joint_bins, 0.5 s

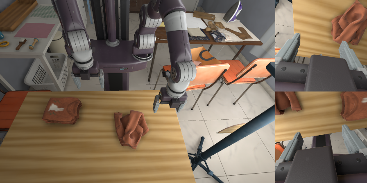R joints -21 0 15 116 0 49 21, 342 -84 1024, 0 0 -100, 0 -100 0, 94. L joints 9 19 15 91 0 55 -9, 468 253 1003, 0 0 -100, 0 -100 0, 94. Torso joints 672. Base. Camera 787 61 1528, -62 11 -78, 7 99 8

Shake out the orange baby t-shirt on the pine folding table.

129 127 128 129 128 128 127 255 127 127 128 129 128 128 129 255 128 151 107 128
